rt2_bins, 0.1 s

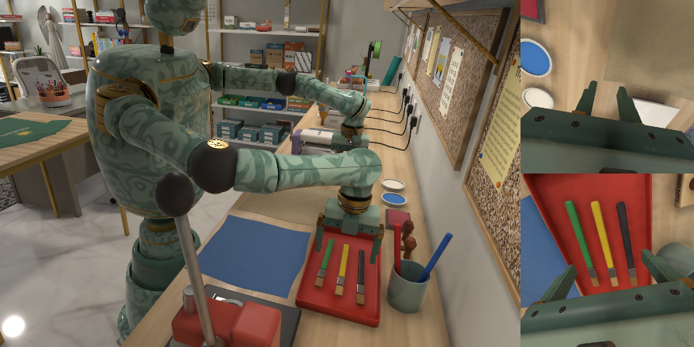R 599 -261 908, 0 0 -100, 99 -12 0, 110. L 606 120 940, 0 0 -100, -99 11 0, 35. Base. Camera 523 -892 1393, -18 88 -44, 98 21 2

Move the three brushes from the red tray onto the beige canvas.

0 128 129 122 127 127 128 0 128 128 128 128 128 128 174 128 128 128
